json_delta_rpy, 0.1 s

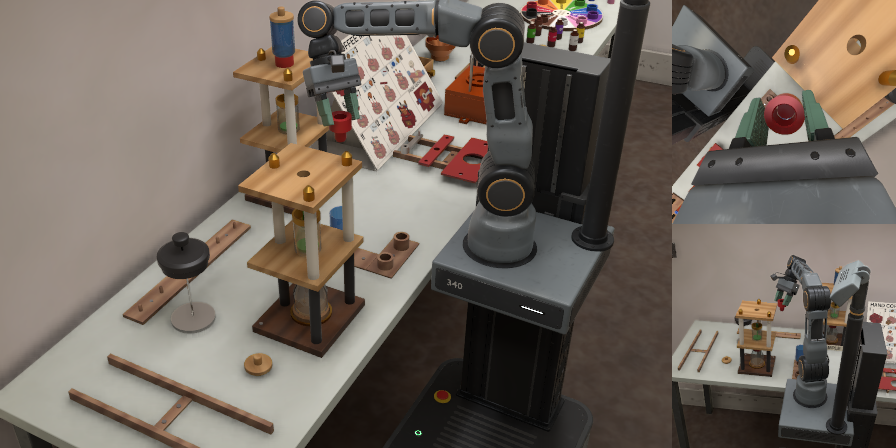R 240 -285 1248, 29 40 -87, 81 -59 0, 43. Base. Camera 1491 477 2006, -70 -44 -57, -51 86 -3

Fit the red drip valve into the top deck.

{"arm": {"position": {"x": 21.8, "y": -1.8, "z": 4.4}, "grip": 0.40}}
